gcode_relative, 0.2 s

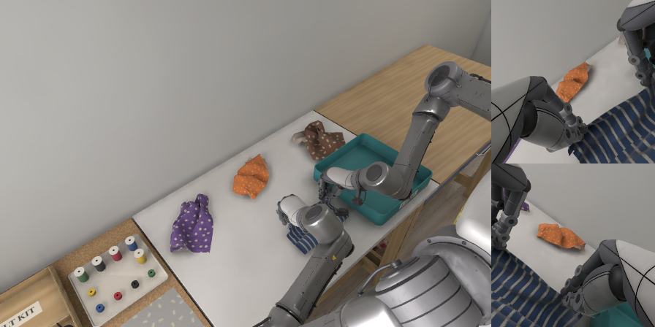R 522 -94 868, 22 8 -97, 97 10 23, 0, tips 17 44 135, 25 54 136, 7 54 136, -11 51 131. L 522 50 869, 22 -10 -97, -97 10 -23, 0, tips 18 -48 134, 28 -52 135, 6 -54 135, -11 -51 131. Base. Camera 46 549 1783, 58 -41 -70, -62 -79 -5

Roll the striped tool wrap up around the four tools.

T1 G91 G1 X-7.3 Y0.2 Z4.5 A0.1 B-1.1 C0.0 S0.0
T2 G91 G1 X-7.5 Y0.0 Z3.9 A0.0 B-1.1 C0.0 S0.0
